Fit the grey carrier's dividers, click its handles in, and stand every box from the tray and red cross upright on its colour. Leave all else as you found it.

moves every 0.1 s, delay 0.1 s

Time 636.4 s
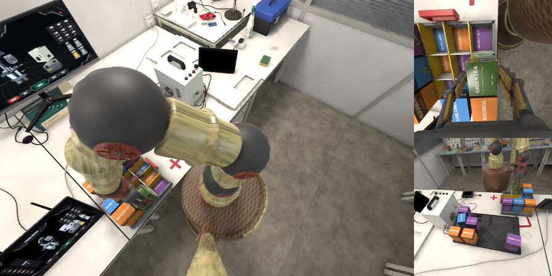C563 R425699278501600500580499440074e479539283

R498452514
R495451531
R488462550
R485477563
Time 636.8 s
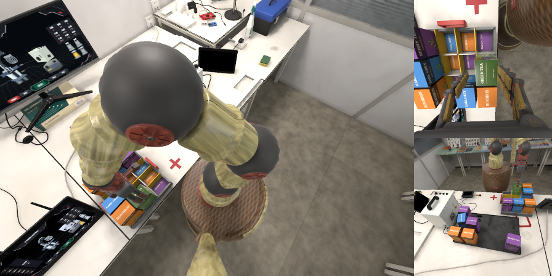C563 R423681286500600499580500440074e491532287

R484489569
R483493570
R484496571502500500500
R485497571
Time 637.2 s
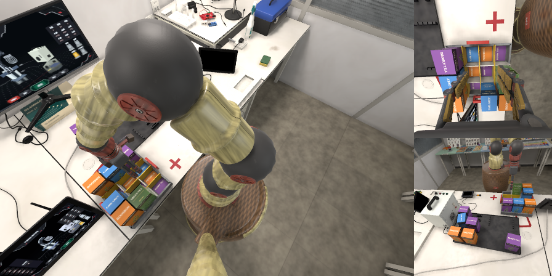C563 R417677309500600498580498440074e487533293

R485497571
R484497571
R484498571
R484498571
